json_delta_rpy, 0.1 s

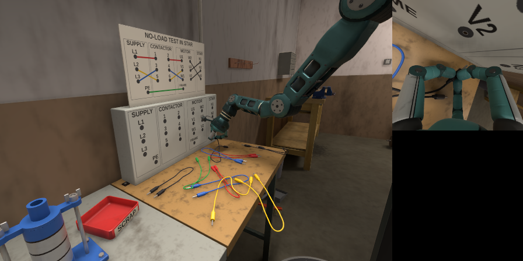R 634 -197 59, 53 -30 -79, -10 -95 30, 7, tips 0 -13 136, 7 4 134, -13 7 137. Base. Camera 147 667 381, 55 -79 -27, -82 -57 -4

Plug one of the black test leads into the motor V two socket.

{"arm": {"position": {"x": -4.5, "y": 9.4, "z": 13.6}, "rotation": {"roll": -1.1, "pitch": -1.0, "yaw": 6.0}, "grip": 0.00, "index": {"index_x": -1.0, "index_y": -0.7, "index_z": -0.6}, "middle": {"middle_x": 0.5, "middle_y": -1.5, "middle_z": -1.5}}}
